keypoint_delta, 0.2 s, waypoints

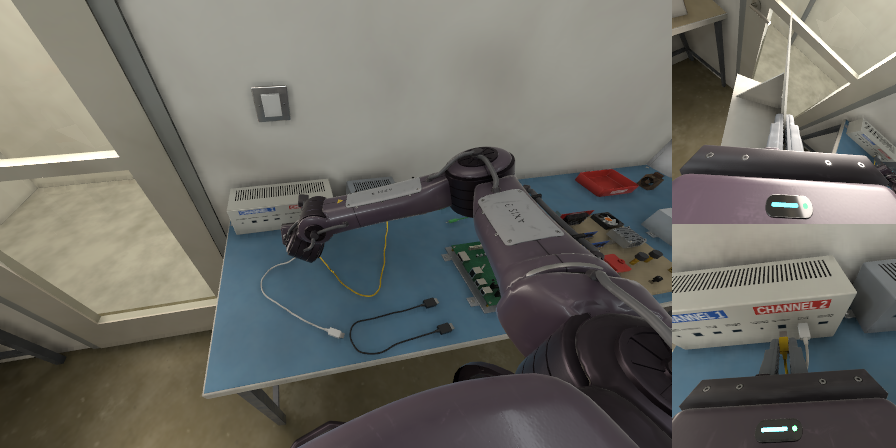R -94 538 518, -14 55 82, 99 0 16, 13. L -676 220 27, -30 63 71, 72 -34 61, 3. Base. Head -25 46. Camera 599, 0 72 69, 100 0 0

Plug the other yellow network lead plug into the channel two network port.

R500501502512499502486499498 L500500499497500499503497504 B500500500
